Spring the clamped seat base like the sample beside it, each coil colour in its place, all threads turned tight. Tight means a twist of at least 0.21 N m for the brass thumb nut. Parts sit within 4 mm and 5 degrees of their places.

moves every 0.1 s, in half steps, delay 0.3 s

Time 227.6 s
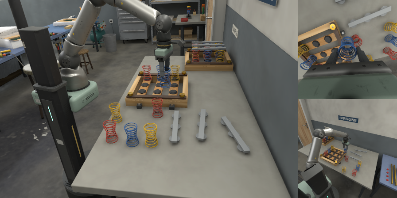C529 R515605508500600500459500409057e438516545

R532556603
R531564597
R526560585
R522550572
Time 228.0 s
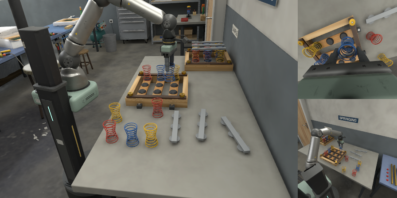C529 R522611532500600500459500409057e442520554

R515534549
R508520529
R504508513
hold
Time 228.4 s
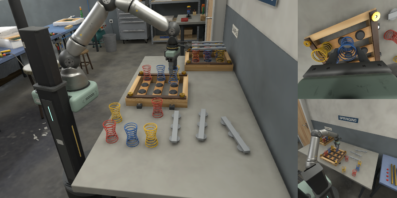C529 R528624550500600500459500409057e448526561

hold
hold
R500504500
R500512500
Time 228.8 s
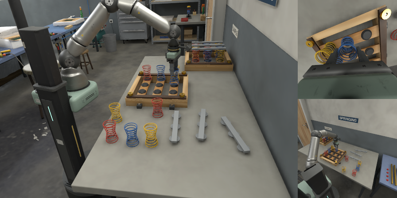C529 R529625552500600500459500409057e448526562

R498516500
R498516500
R500514500
R500510500
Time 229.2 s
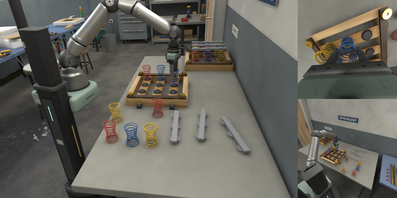C529 R529627552500600500459500409057e449527562

hold
hold
R500500500500500500513
hold
